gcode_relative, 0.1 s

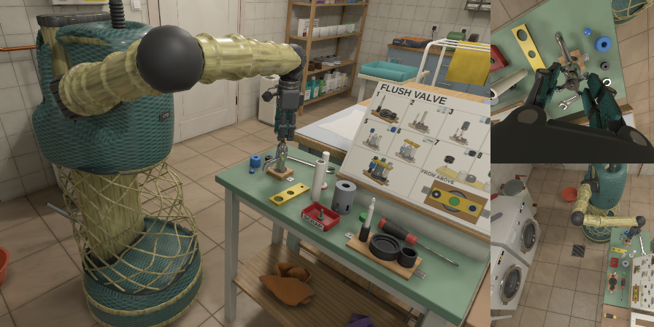R 618 69 164, 0 0 -100, -49 87 0, 49. Camera 880 -894 587, -33 81 -48, 92 40 3

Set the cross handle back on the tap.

G91 G1 X-0.9 Y0.0 Z-4.7 A0.0 B0.0 C0.0 S39.6
